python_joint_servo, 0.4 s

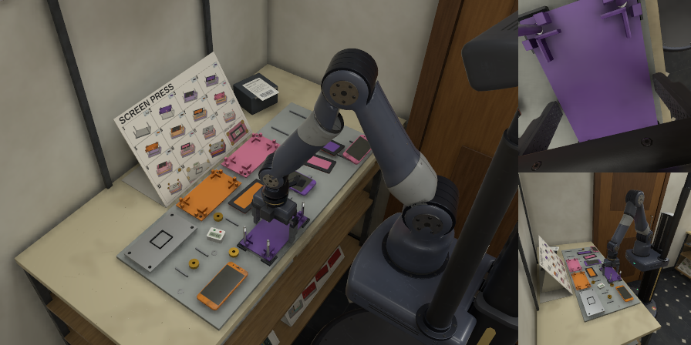R joints -17 42 107 0 31 106, 415 106 35, 0 0 -100, -100 -1 0, 107. Torso joints 556. Base. Camera -94 852 1153, 42 -57 -71, -80 -60 -1
arm.servo_j([-0.290, 0.730, 1.866, 0.002, 0.544, 1.851])
arm.gripper.move(0.107)
torso.move(0.556)
base.move(0.000, 0.000, 0.000)

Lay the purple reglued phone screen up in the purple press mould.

arm.servo_j([-0.271, 0.552, 1.848, 0.000, 0.742, 1.481])
